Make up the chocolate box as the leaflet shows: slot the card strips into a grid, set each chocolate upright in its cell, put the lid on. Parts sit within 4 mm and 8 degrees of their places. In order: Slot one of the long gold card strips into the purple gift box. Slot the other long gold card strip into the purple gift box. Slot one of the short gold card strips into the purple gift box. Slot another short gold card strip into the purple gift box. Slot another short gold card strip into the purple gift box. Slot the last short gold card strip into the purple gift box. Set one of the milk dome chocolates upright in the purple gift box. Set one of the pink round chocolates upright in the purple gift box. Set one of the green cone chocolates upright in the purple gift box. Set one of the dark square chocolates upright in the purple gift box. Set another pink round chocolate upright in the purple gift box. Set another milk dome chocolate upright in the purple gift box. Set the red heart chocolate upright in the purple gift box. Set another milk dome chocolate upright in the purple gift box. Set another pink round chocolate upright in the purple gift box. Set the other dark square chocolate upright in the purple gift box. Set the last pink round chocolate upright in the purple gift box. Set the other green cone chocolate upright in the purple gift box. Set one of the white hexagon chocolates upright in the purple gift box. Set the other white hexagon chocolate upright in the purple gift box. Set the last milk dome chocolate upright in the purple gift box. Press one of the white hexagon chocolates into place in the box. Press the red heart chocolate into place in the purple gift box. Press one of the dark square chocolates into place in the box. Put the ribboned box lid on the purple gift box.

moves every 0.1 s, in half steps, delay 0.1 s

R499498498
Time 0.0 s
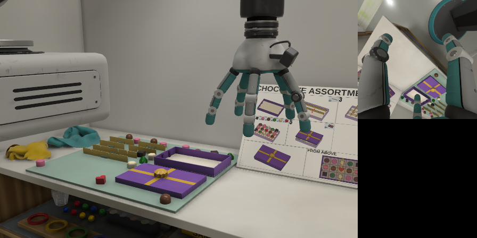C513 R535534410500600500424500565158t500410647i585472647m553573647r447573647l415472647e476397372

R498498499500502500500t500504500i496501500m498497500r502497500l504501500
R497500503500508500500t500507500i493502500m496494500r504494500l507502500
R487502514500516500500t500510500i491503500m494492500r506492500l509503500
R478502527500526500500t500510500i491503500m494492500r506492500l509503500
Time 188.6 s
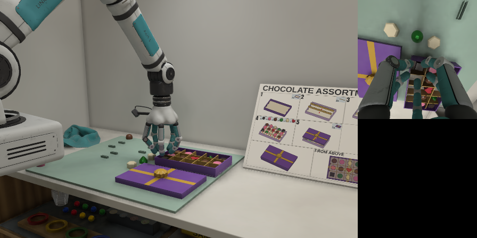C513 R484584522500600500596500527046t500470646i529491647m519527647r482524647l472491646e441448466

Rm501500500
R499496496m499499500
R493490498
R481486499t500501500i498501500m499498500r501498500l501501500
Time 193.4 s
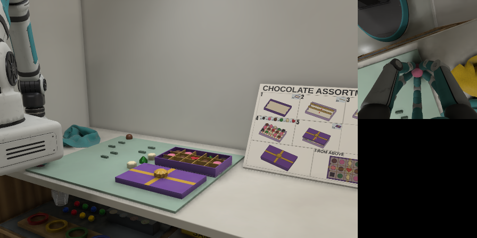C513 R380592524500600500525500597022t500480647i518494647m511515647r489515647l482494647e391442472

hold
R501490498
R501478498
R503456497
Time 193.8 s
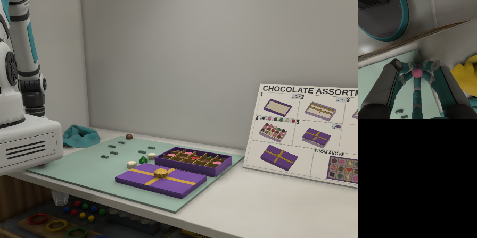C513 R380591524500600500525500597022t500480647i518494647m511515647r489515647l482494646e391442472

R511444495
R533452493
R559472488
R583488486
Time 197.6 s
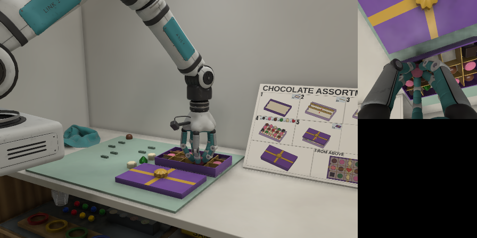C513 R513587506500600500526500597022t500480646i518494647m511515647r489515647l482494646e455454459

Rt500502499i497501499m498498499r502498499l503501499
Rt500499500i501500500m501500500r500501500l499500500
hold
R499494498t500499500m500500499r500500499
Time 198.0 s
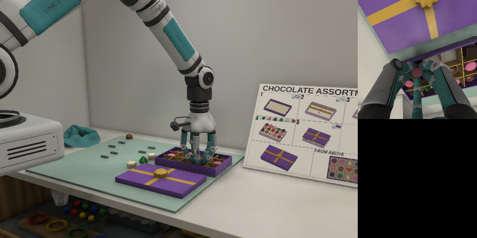C513 R513587506500600500526500597024t500479647i520494647m512516647r488516647l480493647e455454459

R499488498i501500500m500501500r499501500l499500500
R499482498t500497500i503499500m502503500r498502500l497499500
Rt500494500i507498500m505507500r495506500l494498500
Rt500491500i509497500m506508500r494508500l491497500
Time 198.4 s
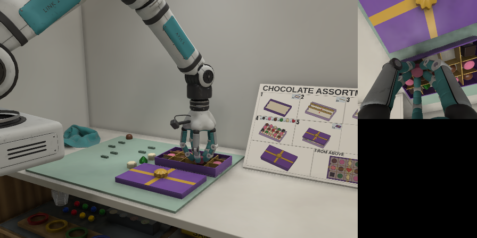C513 R513585506500600500526500597027t500478647i521493647m513517647r487517647l479493647e455453458

Rt500491500i509497500m506508500r494508500l491497500
R499498498
hold
R498496499
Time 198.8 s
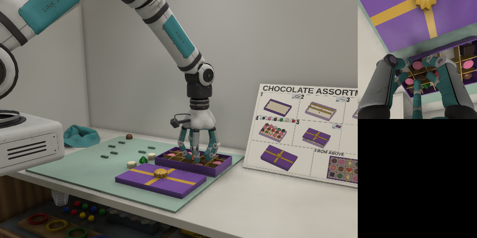C513 R513584506500600500526500597049t500467647i531490647m519526647r481526647l469490647e454453458

R494490500
R485486504502504499500t500502500i497501500m498498500r502498500l502501500
R463488516502510499500t500506500i494502500m496495500r503496500l505502500
R441492528500516500500r503496500
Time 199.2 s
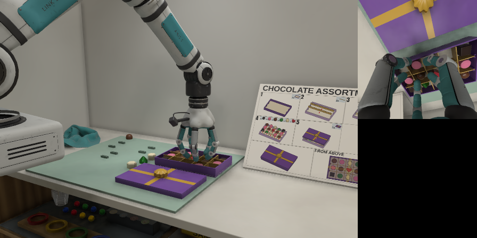C513 R512583506500600500527500596049t500467647i531490647m519527647r481526647l469490647e453451458

R423496538498522501500t500503499i496501499m498497499r502497499l503501499
R412498541500528500500t500506498i491503497m495493497r506493497l508503497
R408498542500532500500t500501500i499500500m500499500r501499500l501500500
R408498544500534500500
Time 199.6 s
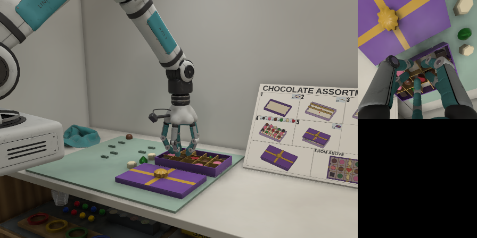C513 R494582515500600500544500590033t500475646i523493646m514520646r486520645l476493645e443447462

R408498544501534502500
R410498541501532502500i502499500
R419498539502526501500m500501500
R432500531502520499500
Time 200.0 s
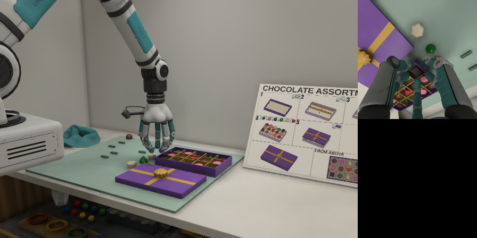C513 R474582524500600500565500576037t500473647i525492647m516521647r485521646l474492646e434445466

R455500518500512500500
R477500508501506502500
R492500502
hold
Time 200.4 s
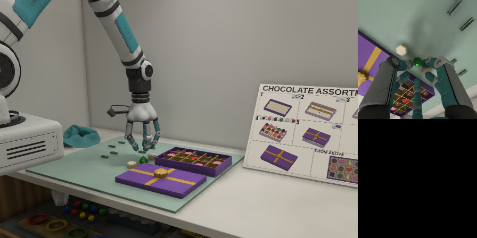C513 R466582528500600500571500571037t500473647i526492646m516522647r485521646l474492646e432445468

hold
hold
R499502498
R499508498
R499520498
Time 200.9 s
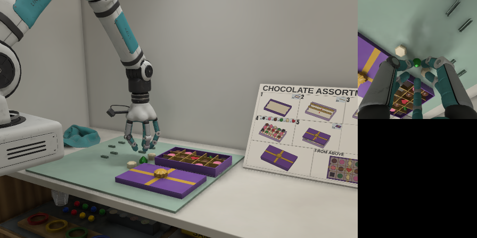C513 R466583529500600500571500571037t500473647i526492646m516522647r485521647l474492646e432445468

R501530498
R501536498
R501534498
R499522498
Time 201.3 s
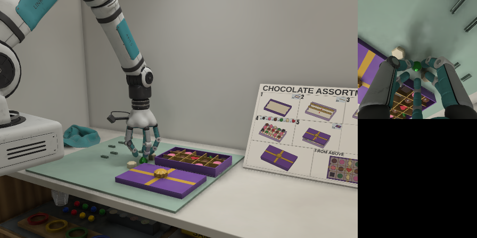C513 R466590529500600500571500571037t500473647i526492646m516522647r485521647l474492646e434449472

R499512496
R499510496
R499512498t500502500i499500500m499498500r501499500l501500500
R499508498t500505500i496501500m497496500r503496500l504501500
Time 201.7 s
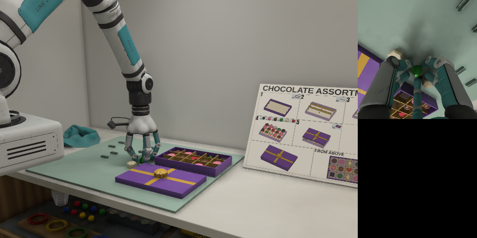C513 R466593529500600500571500571037t500473647i526492646m516522647r485521647l474492646e435451473

Rm497496500
Rt500505500i496502500m497496500r503496500l504502500
Rt500505500i496502500m497496500r503496500l504502500
R499500498t500501500i496502500m497496500r500499500l505502500
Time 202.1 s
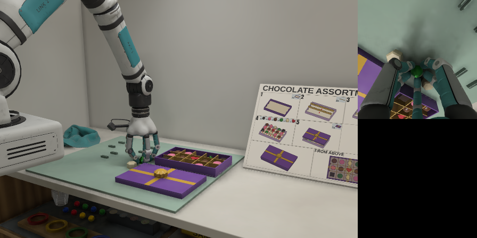C513 R466594529500600500571500571028t500478647i522493646m513518647r487518647l478493647e435451473

Rt500499500i495501500m499499500l501500500
Ri495501500l500500499
Rt500504498i497501498m497496498r503496498l505502498
Rt500508497i493502496m494492496r506492496l510503496
hold
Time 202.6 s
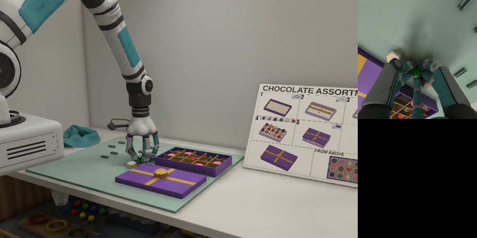C513 R466594529500600500570500571024t500480647i518494646m511516647r488517647l480493647e435451473

Ri493502496
R499492496m495493496
R499482496l509503496
R501460498
R503444497
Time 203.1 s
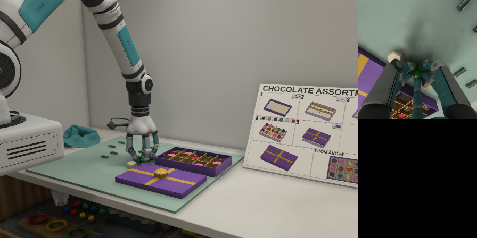C513 R465592529500600500570500571024t500480647i518494646m511515647r488517647l480493647e434449472

R514446492
R529462486
R553480475
R576492467
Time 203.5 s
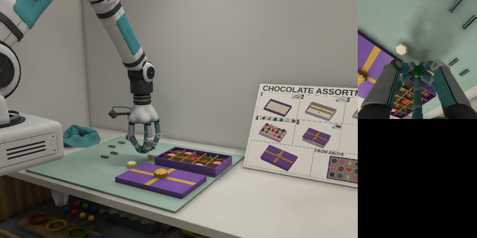C513 R470582527500600501570500571024t500480647i518494646m511515647r488517647l480493647e434445467

R588498459
R588500459
R575502465
R557506472
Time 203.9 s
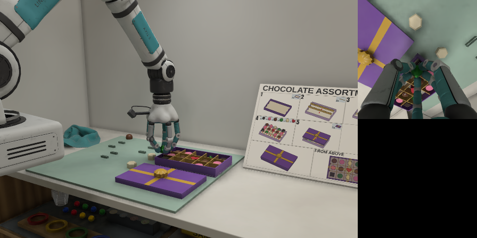C513 R488582519499600500571500571024t500480647i518494646m511515647r488517647l480493647e443448463

R533506485i494502497
R514506492
hold
hold
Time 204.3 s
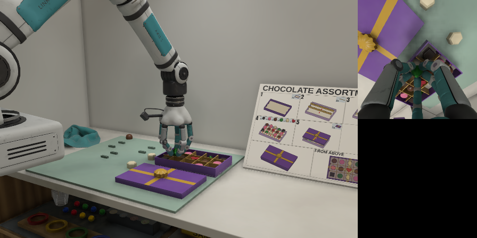C513 R494584517500600500570500571024t500480647i518494646m511515647r488517647l480493647e446449463

R499498498
hold
hold
R498502501
R498508501
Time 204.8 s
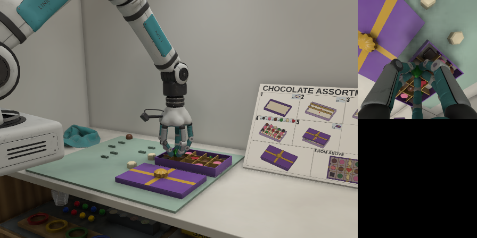C513 R494584517500600500571500571024t500480647i518494646m511515647r488517647l480493647e446449463

R498510499
R499508498
R499504498
Rt500505498i496502498m496494497r504494497l508502497
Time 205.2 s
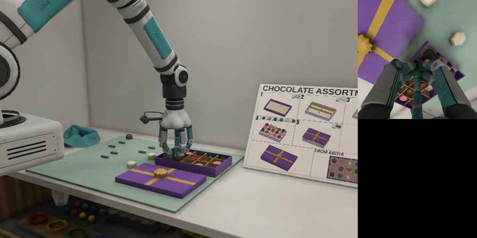C513 R494586517500600500571500571024t500480647i518494646m511515647r488517647l480493647e446451464

Rt500502499i499501499m499498499r501498499l503501499
Rt500499500i501500500m500501500r500501500l499500500
Rm500501500
R501494496t500499500m500501500r499501500l499500500
R501488496i501500500m501501500
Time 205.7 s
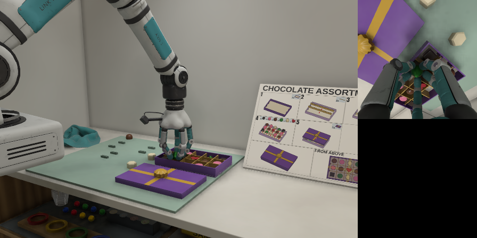C513 R494586517500600500570500571027t500479647i520494646m512517647r487518647l478493647e446450464

R499482498t500497500i503499500m502502500r498502500l497499500
Rt500494499i506498500m504506499r496505499l494498499
R499494498t500491499i509497500m506508499r495507499l492497499
Rt500492500i509497500m506508500r495507500l492497500
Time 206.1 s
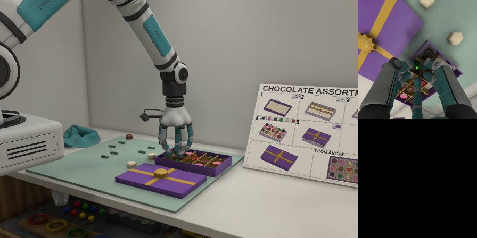C513 R494584517500600500571500571035t500474647i523493646m514520647r485521647l475492647e445449463

Rm504505500r497504500l495498500
hold
R499498498t500499500
R494492502
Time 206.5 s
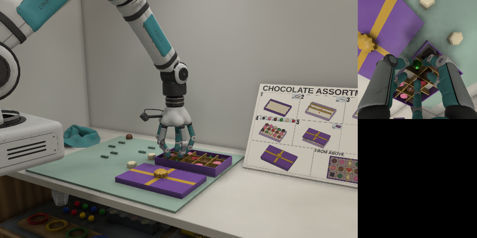C513 R494584517500600500571500571049t500468647i531490646m519526647r481526646l469490647e445449463

R488486509t500503500i499500500m499499500r500499500l502501500
R471486524t500501500m500499500l501500500
R455492541500502500500t500504498i494502498m497495498r503495498l506502498
R441498556t500502500i499500500m499499500r501500500l501501500
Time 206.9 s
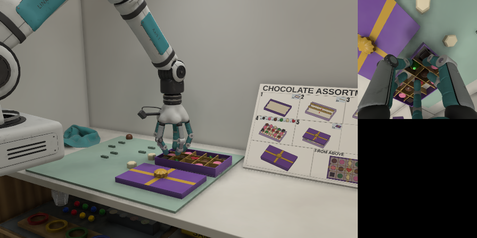C513 R490582521500600500571500571047t500469647i530490646m519526646r481526646l470490647e442448465

R432498562500502500500t500500501r500501500
R435498557500502500500t500502499i497501499m498497499r502498499l503501499
R445498548t500501500i500500501m500500501r500500501l500500501
R465500530t500501500i499500500m500499500r500500501l501500500
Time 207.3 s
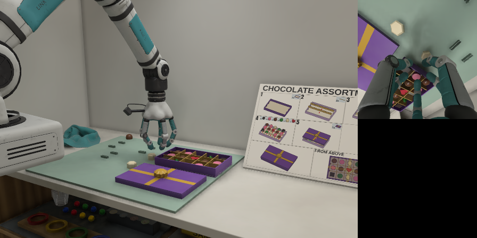C513 R478582532500600500572500570043t500471646i528491646m517524646r482525646l472491646e437449470

R483502515t500504499i496501499m497497499r502497499l504501499
R495500504t500499500i501500500m499500500r499500500l501500500
Ri501500501m500501501r500500501
Rl498499501
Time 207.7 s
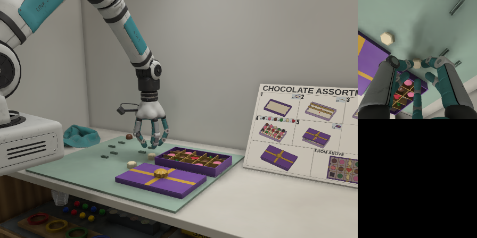C513 R473583537500600500572500570039t500473646i526491646m516522646r483523646l474492646e435450472

hold
hold
R502502499500504500500
R502508499
R501520498502502499500
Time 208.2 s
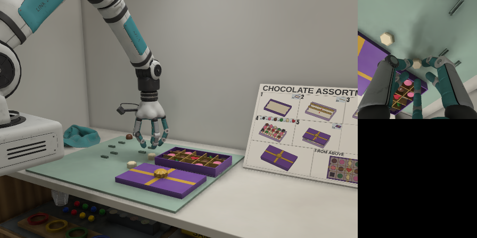C513 R473583537500600500573500568042t500471646i528491647m516524647r483524647l473491647e435451473

R499530498
R499536496
R499534498
R501526498
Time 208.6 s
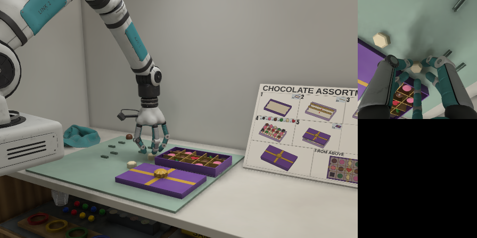C513 R473590537500600500573500568042t500471646i528491647m517524647r483524647l473491647e437455476

R501512498
R499504498500502500500
Rt500501501i498501500m499498500r502498500l502501500
Rt500504501i495502500m497495500r503495500l505502500
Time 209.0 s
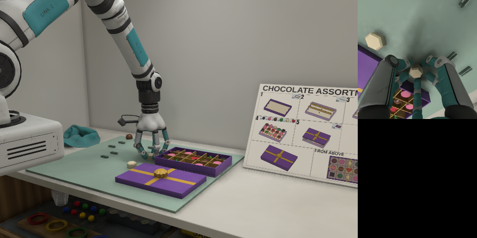C513 R473593538500600500574500568042t500471646i528491647m517524647r483524647l473491647e437456476

Rt500505500i495502500r503495500
Rt500506500i494502500m497495500r504495500l505502500
Rt500506500i494502500m497495500r504495500l505502500
Rt500505500i494502500m496495500r504495500l505502500
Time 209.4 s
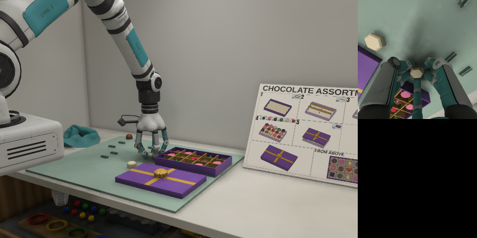C513 R473593538500600500574500568030t500477647i522493647m513518647r487519647l478493647e437456476

Rt500501499i494502499m498497499r501498499l506502499
Rt500504498i495501497m497495497r504495497l505501497
Rt500508496i491503494m494492494r506491494l509502495
Rt500509495i489503493m493490493r508489493l511503493
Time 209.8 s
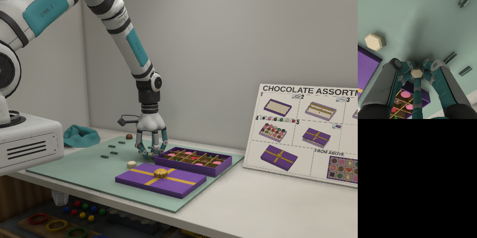C513 R473593538500600500574500568025t500479647i519494647m512516647r488517647l480494647e437456476

Rt500509496m493491494r507490494l511503494
R499496498t500508496i490503495
R499490498
R499480498m494492495
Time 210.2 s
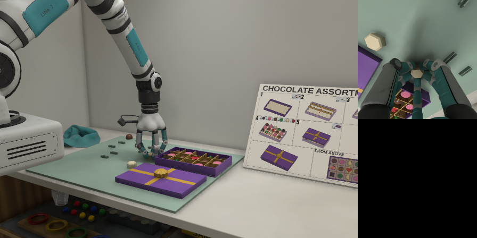C513 R473592538500600500574500568024t500479647i519494646m512516646r488516647l480494646e437456476

R501460496
R503446495500502500500
R511450495500512500500
R523468494500522500500
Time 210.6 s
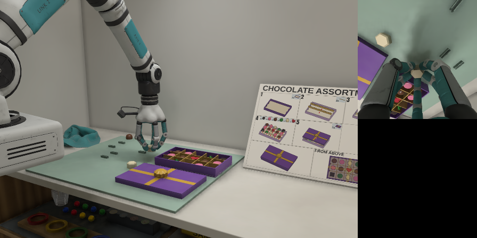C513 R473583537500600500576499565024t500479646i519494646m512516646r488516647l480494646e435451473

R543484490500530500500
R563494487500534500500
R580500482501536502500
R594500479500536500500
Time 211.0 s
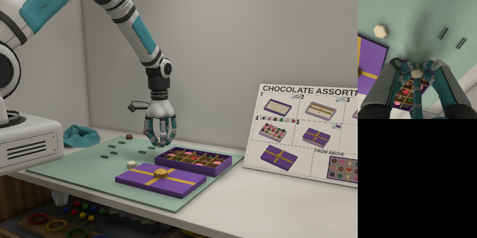C513 R483581536500600500588500548024t500479646i519494646m512516646r488516647l480494646e439452471

R599498477500536500500
R598498478500536500500
R588498480500536500500
R574498484499534498500
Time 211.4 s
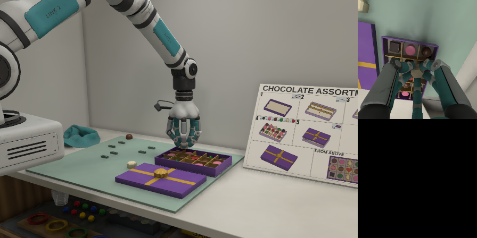C513 R506582531499600500598501519024t500479646i519494646m512516646r488516647l480494646e451460470

R555502487499532498500
R535508491499528498500
R517510495501518498500
R506508498502508499500
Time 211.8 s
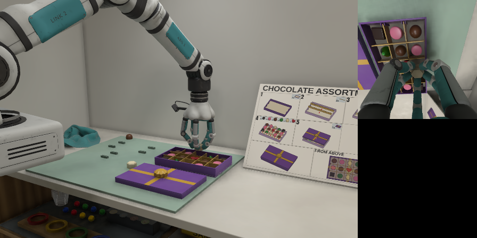C513 R515583530500600500600500500024t500479646i519494646m512516646r488516647l480494646e455464469

R501504498
hold
hold
hold
R499502498
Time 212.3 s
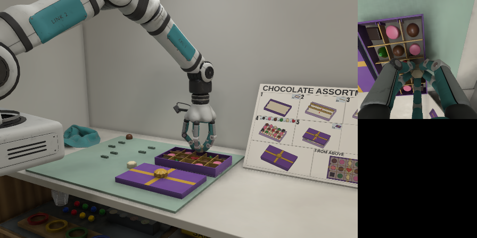C513 R515584530500600500600500499024t500479646i519494646m512516646r488516647l480494646e456464469

R499508498
R499510498
R498508499
R499504498
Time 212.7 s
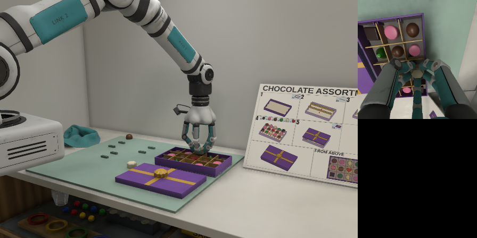C513 R515586530500600500600500499024t500479646i519494646m512516646r488516647l480494646e456466470

R499500498t500506497i492502497m495494497r505492496l508501496
Rt500502499i497501499m498498499r502497499l503500499
Rt500499500i500500499m500501500r500501500l499500500
Ri500500499
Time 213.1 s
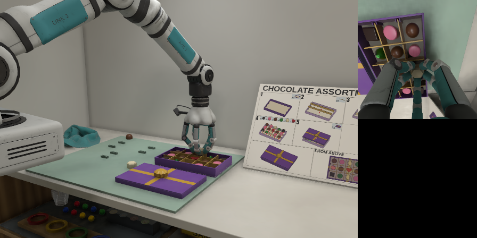C513 R515587530500600500600500499026t500478647i520494647m512516647r488517647l479493647e456466470

R499494498t500499500i501500500m501500500r500501500
R499488498m501501500r499501500l499500500
R499482498t500497500i503499500m502502500r498502500l497499500
Rt500494500i506498500m504506500r495506500l494498500
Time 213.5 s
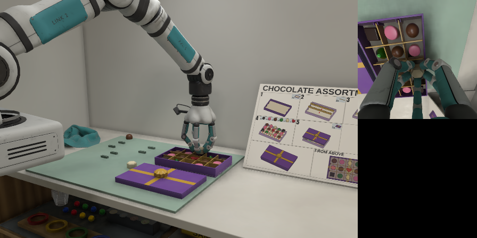C513 R515585530500600500600500499030t500476647i521493647m513518647r487519647l477493647e456465470

R499494496t500491500i509497500m506508500r494508500l491497500
Ri508497500m505507500r495507499l493497500
hold
hold
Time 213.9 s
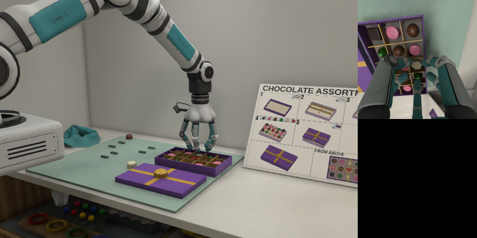C513 R515584530500600500600500499048t500467647i530490646m519525647r481526646l469490647e455464469

R493490496
R479484493t500503500i498500500m498498500r501499500l502501500
R451486488500498500500t500501500i499500500m499499500r500499500l501500500
R424494481500496500500t500505498i494502498m496495498r503496498l506502498
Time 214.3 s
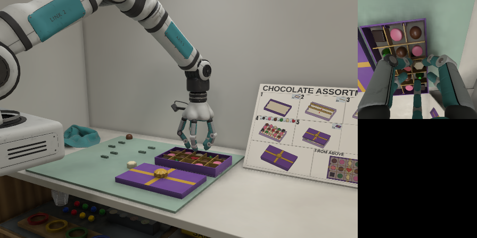C513 R510582529500600500600500499047t500469647i530490646m518525647r481526646l470490647e453460468

R405496478500494500500t500502500i499501500m499499500r500499500l501500500
R394498475500492500500t500499500i501500500
R391498474500492500500t500502499i497501499m498497499r502498499l503501499
R391498474500492500500t500501500i500500501m500500501r500500501l501500500
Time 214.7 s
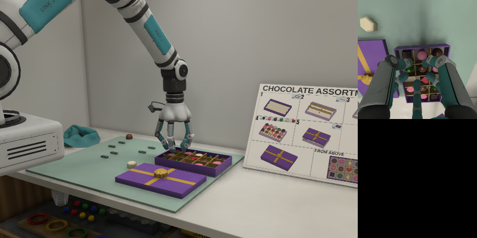C513 R489582524501600501600499505043t500470646i528491646m517523646r482525646l472491646e442449466

R391498474498492501500t500500501i500500501m500499500
R391498474499492502500t500502499i496501499m497496498r502497499l504501499
R400498475501492502500t500499500i499500500m500501500r501499500l500500501
R415498478i501500500
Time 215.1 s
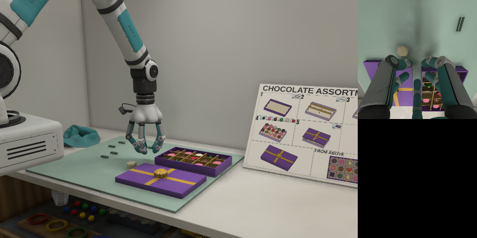C513 R466582519501600500599499511038t500472646i526492646m515521645r483523646l475491646e431441463

R441500483t500499501m502503501
R468502490l499500500
hold
hold
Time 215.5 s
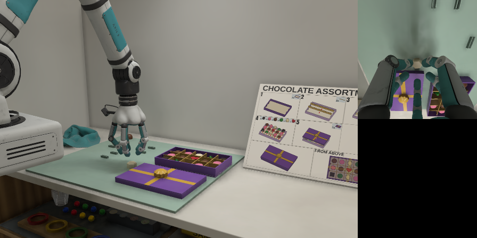C513 R457582516500600500599500511042t500471647i528491646m517524647r483524646l473491647e427439462

hold
R499498496500498500500
hold
R499500498500500500500
